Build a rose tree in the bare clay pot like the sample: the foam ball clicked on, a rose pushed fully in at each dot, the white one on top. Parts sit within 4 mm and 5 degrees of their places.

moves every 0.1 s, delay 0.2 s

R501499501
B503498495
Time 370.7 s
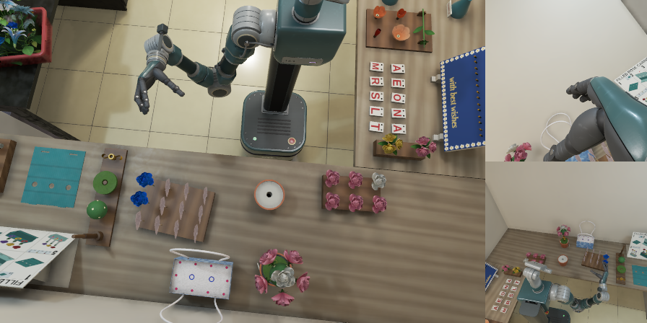C577 R437713347558501418426457448096t515488623i521606624m504606625r487607622l472604602e471794401

B511492484
R501500500 B522484467
B533475450
B541468437
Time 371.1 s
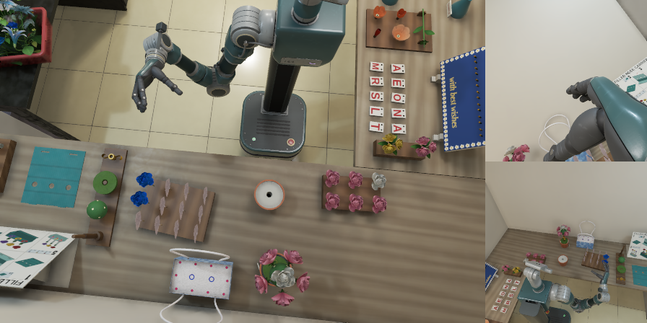C577 R432712349554501416424457451096t515488623i521606624m504606625r487607622l472604602e467794400

B546463429
R501500499 B548461425
B547462425
B544465430
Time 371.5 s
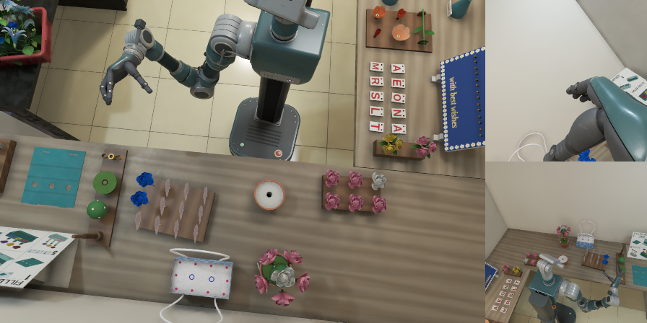C577 R399713355535501406415457468096t515488623i521606624m504606625r487607622l472604602e449794399

B538470440
B530476453
B520484469
B509493485
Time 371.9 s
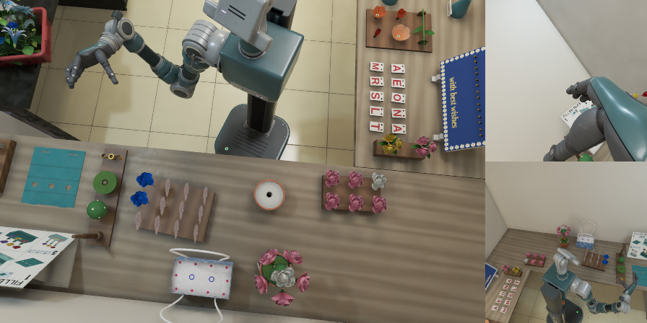C577 R379713364521501402412457481096t515488623i521606624m504606625r487607622l472604602e432794401

hold
hold
hold
hold
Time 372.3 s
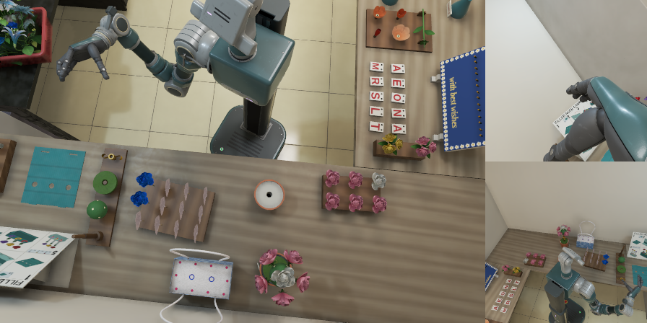C577 R377712367518501402411457483096t515488623i521606624m504606625r487607622l472604602e430794402

hold
hold
hold
hold
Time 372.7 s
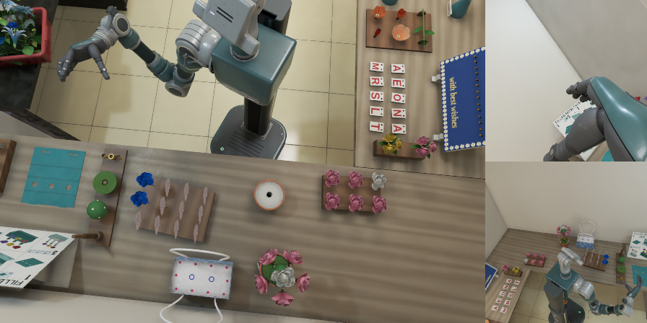C577 R377713366518501402411457483096t515488623i521606624m504606625r487607622l472604602e430794401

hold
Ri501500500r500494501l500499500
Ri502500500m501500500r500467498l502482507
Rm502500500r502439474l505451500
Ri502500500m502500500r502446453l507438474
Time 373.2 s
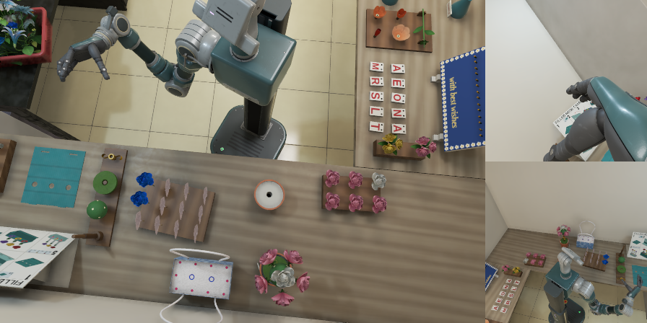C577 R377713366518501402411457483096t515488623i522605624m504606625r487602622l472603603e430794401

Rr504471452l505458454
Rr502493474l503487462
Rr500499492l501500483
Rr500501495l501500494
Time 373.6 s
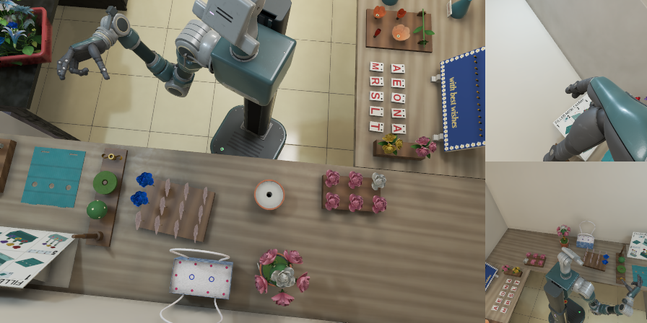C577 R377713366518501402411457483096t515488623i524605624m506606625r490540571l478539566e430794401

R501495500501499500500t500505501i500492501m500495500l500500496
R499485499505498501500t500510501i500486501m500489500
R495475495509496502500t500511501i500486500m500488500r500500499l500500499
R488467490513494503500t500513500i500489500m500488500
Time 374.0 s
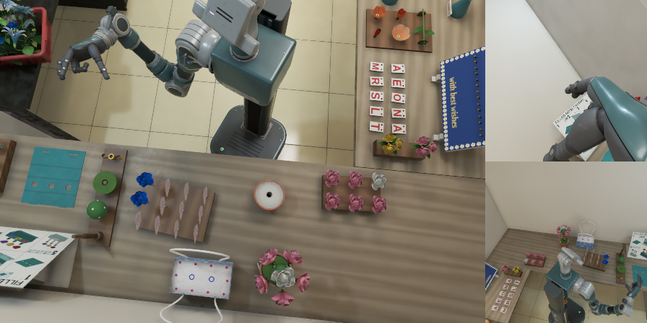C577 R377712366519502402411457482096t515491624i524600625m506603625r490540567l479539560e427793404

R480466482515492504500t500512500i500488500m500488500
R471469474516491505500t500512500i500487500m500488500
R465477467516492505500t500513500i500488500m500488500
R461485462516492506500t500511500m500488500
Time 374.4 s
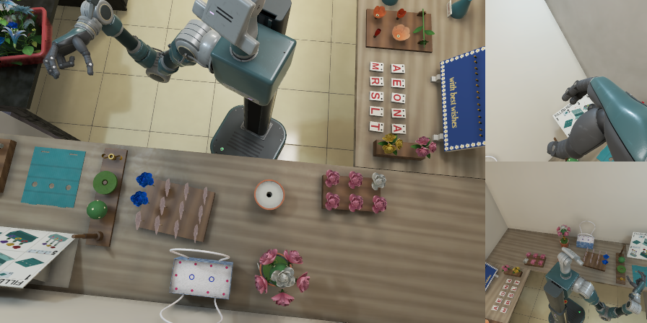C577 R370700362527521406416458466063t515507624i524583625m506587625r490540566l479539560e404776416

R460492458515493506500t500510500i500495500m500489500
R461497455514493506500t500503500i500496500m500495500
R465502454513493507500t500503500m500497500
R470506454512494507500t500499500i500499500
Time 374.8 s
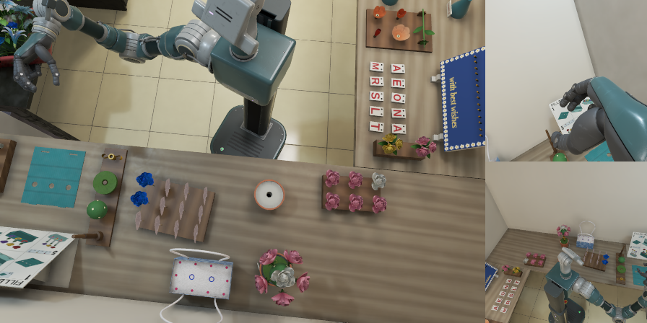C577 R355695346536543417424462448037t515520624i524572625m506572625r490540566l479539560e389754421

R475509456511495506500t500508499i499496499m500495499r500500499l500500499e483448506
R481510462509496505500t500503500i499500500m500499500r500500499l501500500e486452502
R485509467507496505500t500507499i500497500m500497499l500500499e489467491
R488509468506496505500t500499500i501502500m500502500r500500501l500500501e489487472
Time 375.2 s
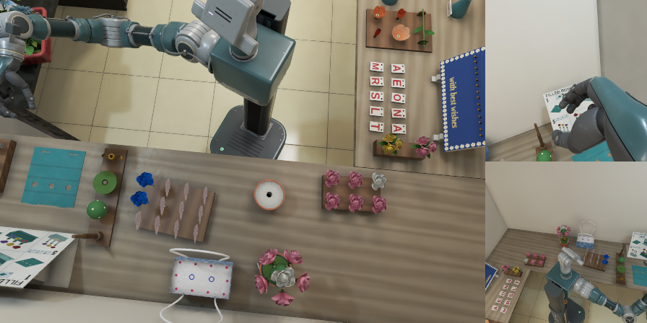C577 R341699327539561431433467433029t515525624i523569625m506569625r490540566l479539559e381733423

R491513460508496506500e488502450
R494517450510494507500i500502500
R499520443511493508500
R504520444511493508500
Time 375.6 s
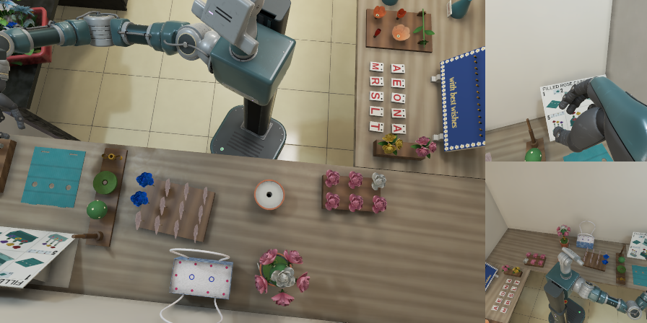C577 R336705312538571441440470426031t515524624i524570625m506570625r490540567l479539560e376730405

R510521446510494509500
R514522448510494509500
R518524449510494509500
R521524450510494509500
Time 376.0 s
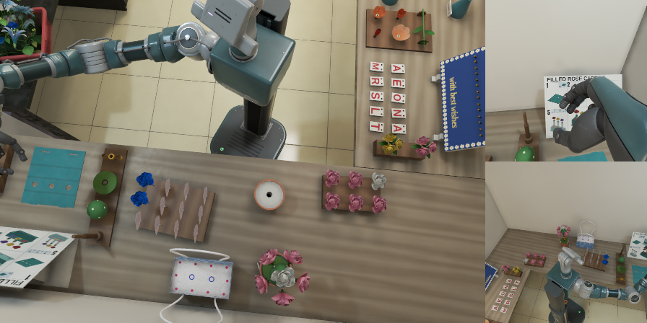C577 R338713293535582454450475417032t515524624i524570625m506570625r490540567l479539560e376728384

R525525452510494509500
R527525453509493509500
R529527455509493510500
R529528456510493511500
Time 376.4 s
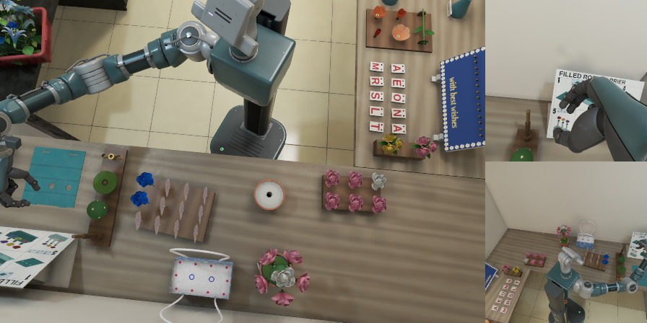C577 R345724273528591470460483410032t515524624i524570625m506570625r490540567l479539560e380727367

R530529459511493512500
R529528463511492513500
R524526472510492513500
R517522481509492512500
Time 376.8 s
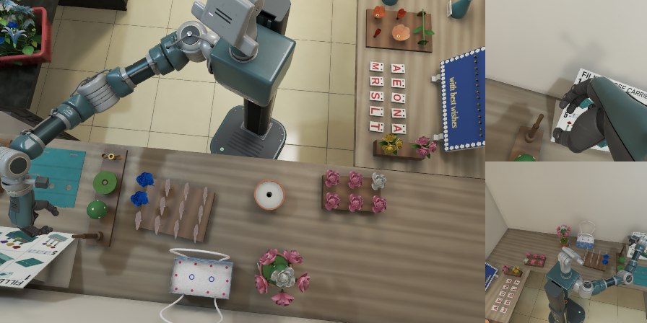C577 R357737254514598488473493404032t515524624i524570625m506570625r490540567l479539560e386725352

R510515490506494509500
R505509496504496507500
R502505500502498504500
R502501501
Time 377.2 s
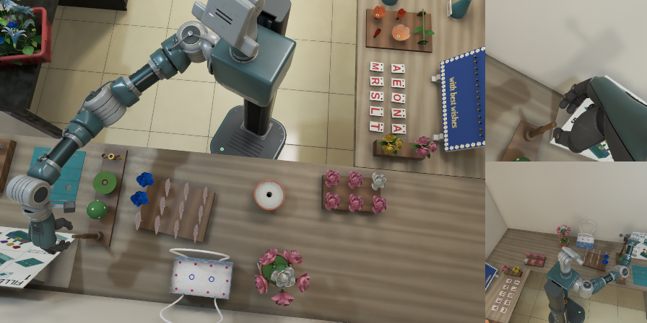C577 R361744249501600499482499402032t515524624i524570625m506570625r490540567l479539560e390724346

hold
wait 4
R503499501
R504499502
hold
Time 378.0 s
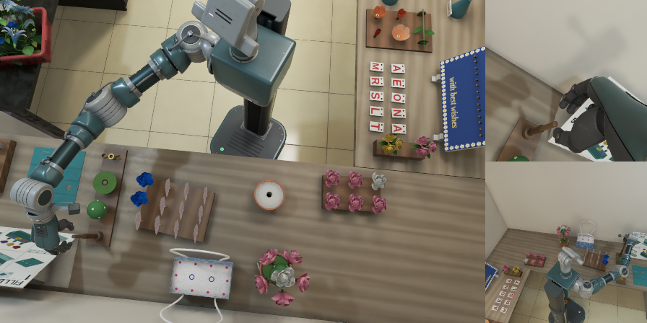C577 R361745249500600500483500401032t515524624i524570625m506570625r490540567l479539560e390725346

hold
hold
R499508499
R495517498
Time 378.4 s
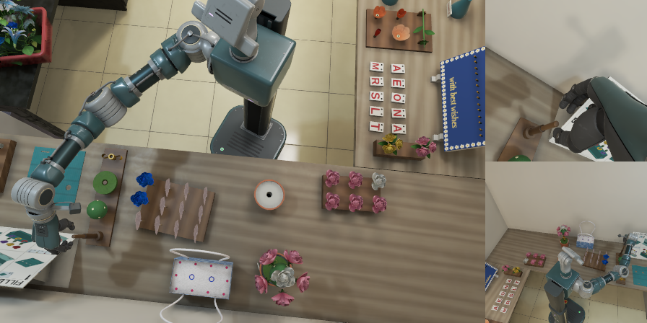C577 R362745249500600500483500401032t515524624i524570625m506570625r490540567l479539560e390725346

R492527497501500500500
R492529498
R496529498
R498525500
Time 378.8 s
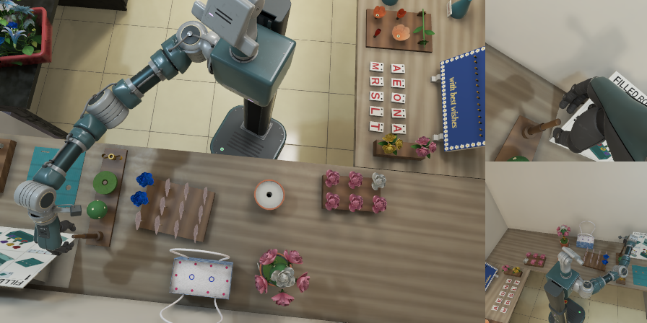C577 R358756248500600501483501401032t515524624i524570625m506570625r490540567l479539560e392728345

R500520501e500506501
R501515501
R502508501
hold
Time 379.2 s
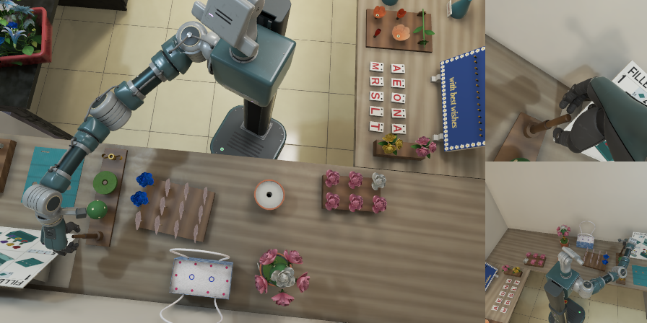C577 R357763247500600501483501401032t515524624i524570625m506570625r490540567l479539560e392731345

hold
R502499501t500502500i500498500m500498500
Rt500504500i500496500m500496500
Ri500496500m500496500
Rt500503500i500496500m500496500
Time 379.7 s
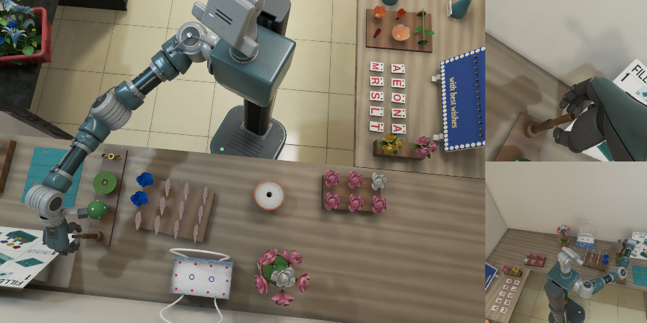C577 R358764247500600500483500401030t515525624i524569625m506569625r490540567l479539560e392731346

Rt500503500i500496500m500496500
Rt500503500i500496500m500496500
Rt500503500i500496500m500496500
Rt500503500i500496500m500496500
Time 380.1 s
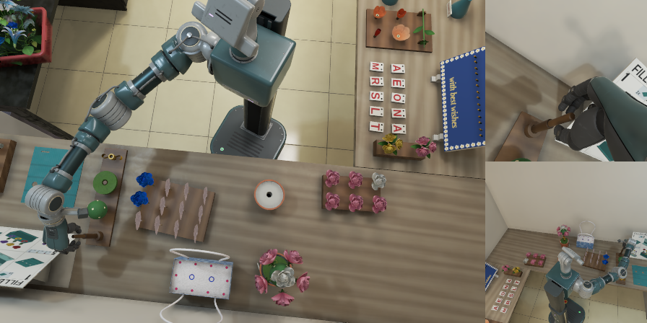C577 R357764247500600500483500401020t515529624i524564625m506564625r490540567l479539560e392731346

Rt500503500i500495500m500496500
Rt500503500i500495500m500496500
Rt499503500i500495500m500496500
Rt499503500i500495500m500496500
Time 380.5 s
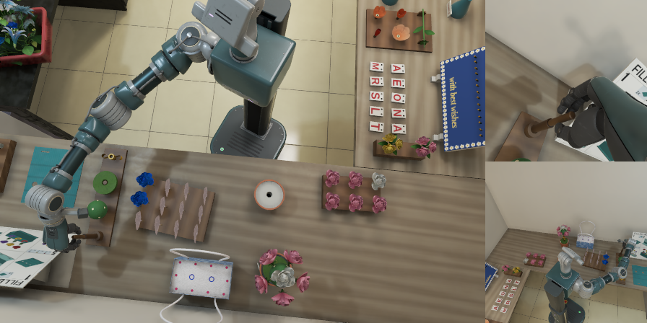C577 R357764247500600500483500401011t516533624i524559625m506559625r490540567l479539560e392731346

Rt500499500i500499500m500496500
Rm500495500
Rt501501500i499498499m501500500
Rt501507499i499495499m500500499r500500498l500500499
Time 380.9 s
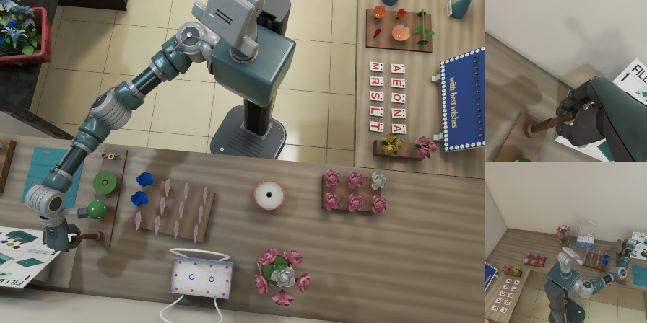C577 R357764247500600500483500401007t515533624i524556626m506553625r490540567l479539560e392731346

Rt501510497i499494498m500499498r500500497l501500497
Rr500500497
Rt501508498i499494498m500497499r500500497l501501497
Rr500500497l501500497
